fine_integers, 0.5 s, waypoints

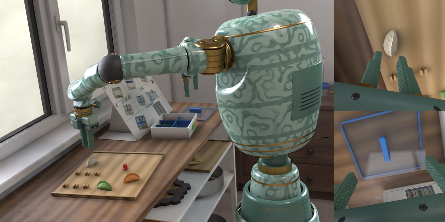R 588 -166 124, 0 0 -100, -43 90 0, 110. L 490 488 91, 1 -1 -100, -100 -9 -1, 25. Base. Camera -992 1359 740, 72 -62 -31, -67 -74 -9
58824,-16620,12419,-6885,30625,-63,11000,48973,48812,9107,23202,-21170,146,2549,0,0,0

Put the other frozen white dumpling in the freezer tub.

58899,-16608,12510,-6897,30611,-25,11000,48973,48812,8307,23488,-20967,109,4249,19,-2,-9
